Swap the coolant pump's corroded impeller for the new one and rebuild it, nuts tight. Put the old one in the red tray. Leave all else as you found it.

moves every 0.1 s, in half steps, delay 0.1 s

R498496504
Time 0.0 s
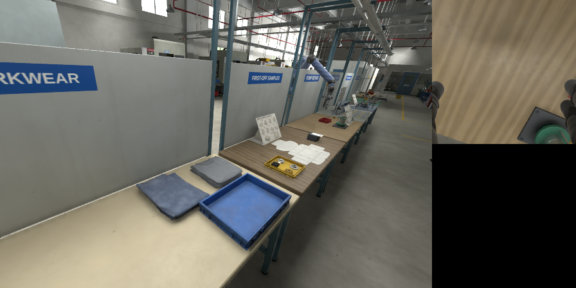C523 R901616905499600501539500592152t500408677i515590678m485590678e832459960

R501484506498502500500
R503462512496504498500
R508434519494508497500
R509408527491514495500
R512388531489516495500e469448542
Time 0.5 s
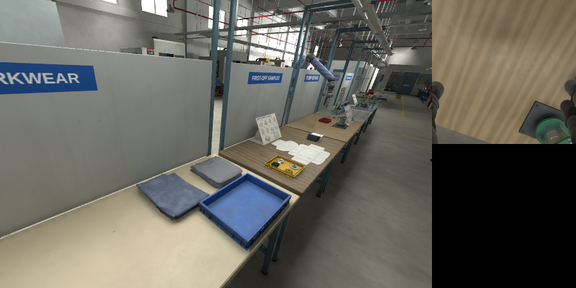C523 R903607907501600497543502590152t500408677i515590678m485590678e828455963

R516376534489518495500e472442550
R518370536489518493500e470442554
R520370536489518493500e462452551
R518368536489518493500e446476535
R516370536491518493500e445488527
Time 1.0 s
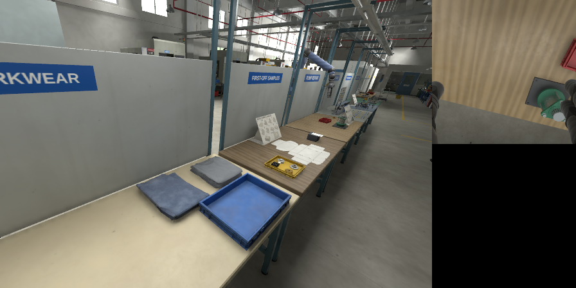C523 R907575916505599486558509581152t500408677i515590678m485590678e818439978

R516370534491518491500e446498519
R516370536489518491500e458496521
R518368536489520491500e463502514
R519368538491520491500e477490523
R521368538491518491500e488472536
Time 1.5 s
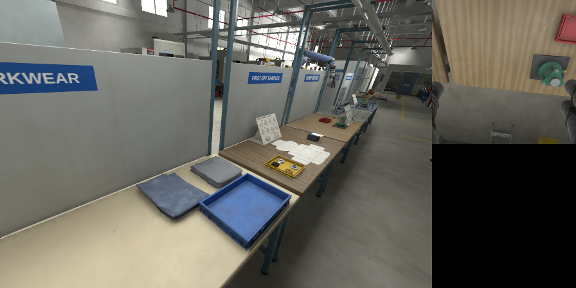C523 R912537925511596473573511568152t500408677i515590678m485590678e801435987

R518368536491518491500e496458549
R519368538491518491500e495468539
R516368536491516489500e490486521
R514370535491516489500e495482525
R514372535490518487500
